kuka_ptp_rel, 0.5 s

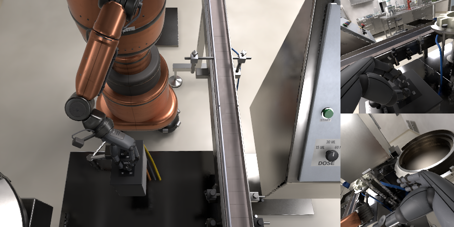R joints 31 15 -13 130 -86 -54 117, 430 -278 1288, 38 90 -24, 86 -43 -28, 81, tips 13 -10 103, 18 89 104, 3 90 105, -11 90 102. L joints -14 96 0 42 91 -63 -12, 682 69 1005, 59 4 -81, -5 -100 -8, 12, tips 12 -26 104, 20 -51 106, 5 -51 106, -9 -34 55. Torso joints 360. Camera 934 195 1842, -45 1 -89, 1 100 0

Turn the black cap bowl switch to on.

L: PTP_REL {A1 0.09, A2 -2.21, A3 -1.03, A4 4.76, A5 -2.22, A6 2.84, A7 1.73}
L: GRIP(0.0)
L: SET_thumb({thumb_x 0.5, thumb_y -5.3, thumb_z -2.1})
L: SET_index({index_x -0.8, index_y 1.9, index_z -1.2})
L: SET_middle({middle_x 0.1, middle_y 2.0, middle_z -1.3})
L: SET_ring({ring_x 0.0, ring_y -0.1, ring_z -4.1})
